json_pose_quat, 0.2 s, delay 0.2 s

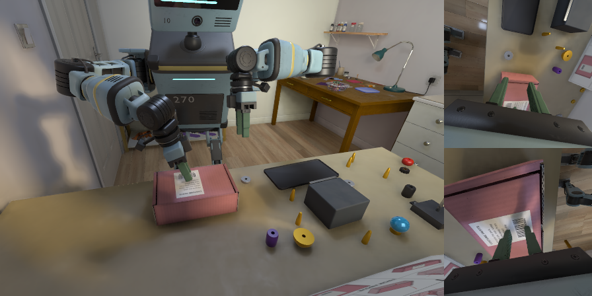R 557 -25 93, -4 31 -95, -99 -14 0, 27. L 492 150 194, 26 3 -97, 95 15 26, 40. Base. Camera 1083 19 476, -86 10 -49, 10 99 2
{"right": {"position": [0.557, -0.025, 0.093], "rotation": [0.103, -0.746, 0.647, 0.118], "gripper": 0.027}, "left": {"position": [0.492, 0.150, 0.194], "rotation": [0.089, 0.646, 0.752, 0.097], "gripper": 0.040}, "base": [0.000, 0.000, 0.000]}

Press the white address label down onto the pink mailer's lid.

{"right": {"position": [0.557, -0.027, 0.107], "rotation": [0.101, -0.747, 0.647, 0.117], "gripper": 0.028}, "left": {"position": [0.493, 0.150, 0.194]}}
